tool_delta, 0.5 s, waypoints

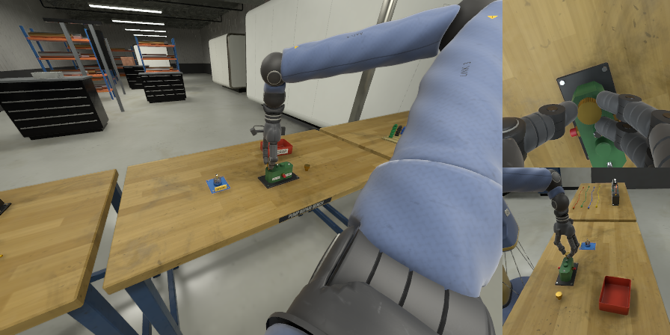R 81 372 651, 0 100 1, -8 0 100, 19, tips 0 -20 177, 15 20 178, -15 21 177. Camera 476, 0 52 85, 100 0 0

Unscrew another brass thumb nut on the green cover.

R498501500500499409482t500518492i500487495m500488496
